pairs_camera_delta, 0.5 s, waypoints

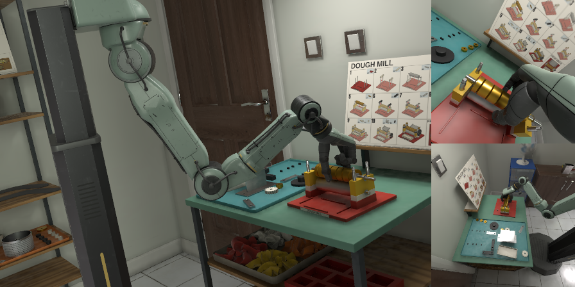R 382 92 1464, 15 96 22, 83 -24 51, 36, tips 20 18 149, 20 94 150, 8 53 89, -13 48 79. Base. Camera 1300, -16 -97 -20

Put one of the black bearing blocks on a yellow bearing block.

position x=-26 y=-73 z=+19 rotation rx=+0.0 ry=-0.2 rz=+0.0 grip=+3 thumb thumb_x=+0 thumb_y=-2 thumb_z=+0 index index_x=+0 index_y=+2 index_z=+1 middle middle_x=+0 middle_y=+0 middle_z=-1 ring ring_x=+0 ring_y=+0 ring_z=+0
